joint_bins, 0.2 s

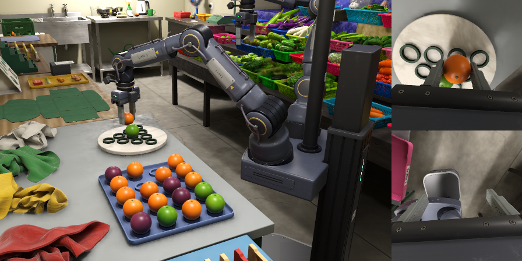R joints -2 6 19 78 -21 104 17, 384 -226 330, 0 0 -100, 0 -100 0, 110. L joints -4 44 -22 62 -4 72 -8, 590 320 75, 0 0 -100, 3 -100 0, 48. Torso joints 462. Base. Camera -442 1309 586, 54 -76 -37, -81 -58 0

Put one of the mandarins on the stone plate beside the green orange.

128 128 128 128 128 128 128 255 130 131 129 133 128 120 128 103 128 128 128 128
